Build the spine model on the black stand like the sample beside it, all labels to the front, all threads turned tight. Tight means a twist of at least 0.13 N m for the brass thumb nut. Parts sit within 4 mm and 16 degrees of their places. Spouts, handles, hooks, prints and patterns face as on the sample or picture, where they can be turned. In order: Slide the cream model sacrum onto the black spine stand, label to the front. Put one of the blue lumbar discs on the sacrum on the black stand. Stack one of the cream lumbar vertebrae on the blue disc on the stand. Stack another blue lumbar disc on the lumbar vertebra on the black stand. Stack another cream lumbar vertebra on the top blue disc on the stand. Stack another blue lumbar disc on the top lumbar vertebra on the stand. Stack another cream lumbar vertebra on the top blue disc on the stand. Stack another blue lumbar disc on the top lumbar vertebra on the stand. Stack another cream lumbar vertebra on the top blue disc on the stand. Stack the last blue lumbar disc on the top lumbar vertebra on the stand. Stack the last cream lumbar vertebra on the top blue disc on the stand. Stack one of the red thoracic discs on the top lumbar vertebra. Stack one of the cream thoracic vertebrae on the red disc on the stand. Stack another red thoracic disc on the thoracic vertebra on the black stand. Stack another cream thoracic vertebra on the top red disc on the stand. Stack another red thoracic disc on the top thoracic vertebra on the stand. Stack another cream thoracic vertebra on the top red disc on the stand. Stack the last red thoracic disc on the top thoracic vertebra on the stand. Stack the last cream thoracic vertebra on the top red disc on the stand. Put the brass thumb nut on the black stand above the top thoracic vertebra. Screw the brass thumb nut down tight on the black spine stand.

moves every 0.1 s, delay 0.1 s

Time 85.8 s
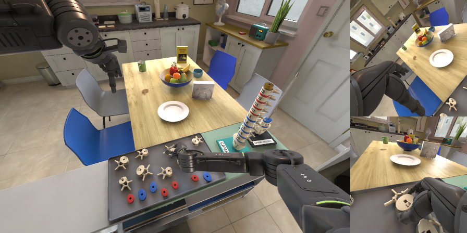C544 R498657347451585519536500593032t512509604i512571605m505537562r491534555l482532550e581597297 L453556349500600500514500401081t513510603i518411604m503410605r489410602l476412586e403510271 E492544

Rt500504500
R500500499i500495500
hold
Rt501509499i501490499m500500499r500500499l500501499
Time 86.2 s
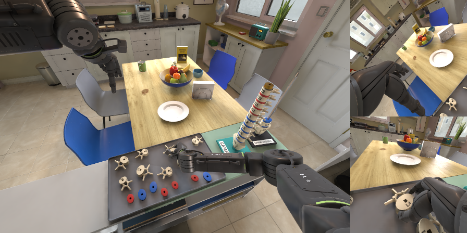C544 R498658347451585519536500593027t512512604i512567605m505537562r491534555l482532550e580597297 L453556349500600500514500401081t513510603i518411604m503410605r489410602l476412586e403510271 E492544

Rt501516497i502484497m500500497r500500497l501500498
Rt501518497i502483497
R500498499t501520496i502481496m500500497l501500498
R501489499m500500497r500500498l501500498
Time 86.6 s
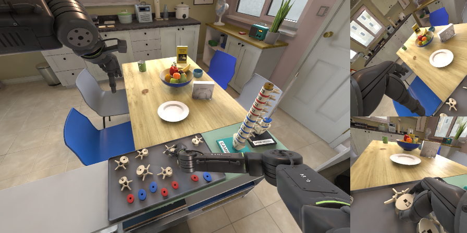C544 R498658347451585519536500593025t513513604i512565605m505537560r491534553l482533548e580597297 L453556349500600500514500401081t513510603i518411604m503410605r489410602l476412586e403510271 E492544

R501477500r500500498
R504461503500501500500m500500497r500500498l500500498e510483508
R508448508e514476510
R515436513500502500500m500500498r500500498l500500498e519468511
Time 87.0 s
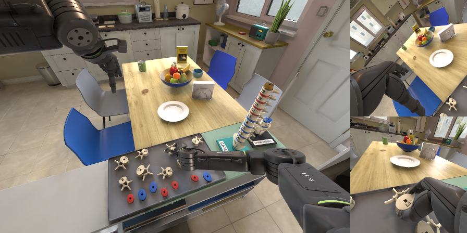C544 R498652347451585519536500593025t512514604i512565605m505537556r492534551l483533546e582595297 L453556349500600500514500401081t513510603i518411604m503410605r489410602l476412586e403510271 E492544

R521428518m500500498r500500498l500501498e523462510
R527425522e525458508
R531424524500501500500e527456505
R535425525m500501499r500501499l500501499
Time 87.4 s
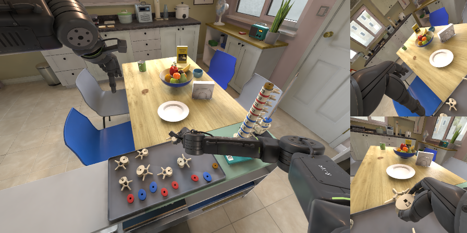C544 R504631352451585520538500593025t512514604i512565605m505537554r492533549l482534544e589584301 L453556349500600500514500401081t513510603i518411604m503410605r489410602l476412586e403510271 E492544

R539426525500501500500
R542428525500501500500
R544429525
R547431524500501500500r500501499l500501500e525464488
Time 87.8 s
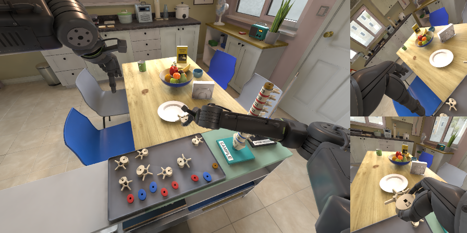C544 R516608361451585520539501592025t512514604i512565605m505538553r492534548l482535543e598571300 L453556349500600500514500401081t513510603i518411604m503410605r489410602l476412586e403510271 E492544

R550433523500502500500e524466486
R553436522e523469484
R556437521501502500500
R559440519501502500500
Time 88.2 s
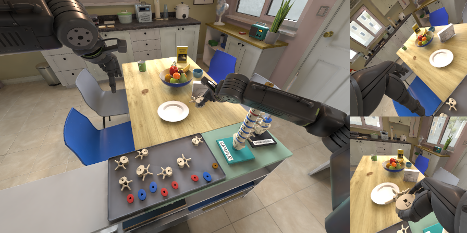C544 R531587369452585521540501592025t513514604i512565605m505538553r492535547l482535543e606560296 L453556349500600500514500401081t513510603i518411604m503410605r489410602l476412586e403510271 E492544

R562442517501503500500
R565445515500504500500
R567448513500505500500
R570452511500505499500
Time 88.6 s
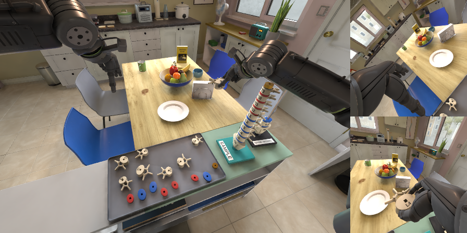C544 R550569375452585522543500590025t513514604i512565605m505538553r492535547l482535543e611553290 L453556349500600500514500401081t513510603i518411604m503410605r489410602l476412586e403510271 E492544

R573457508500506499500e510485486
R576463505500507499500
R579468502500509500500
R581475499501511500500
